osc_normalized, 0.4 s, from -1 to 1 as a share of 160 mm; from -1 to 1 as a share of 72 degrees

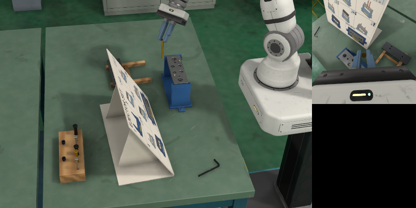R 442 -219 1084, 48 47 -74, 70 -72 0, 13. Base. Camera 807 1393 2195, -16 -74 -66, -98 20 1

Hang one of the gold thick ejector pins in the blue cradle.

[-0.223, 0.071, -0.150, -0.005, -0.004, -0.040, 1.00, 0.000, 0.000, 0.000]
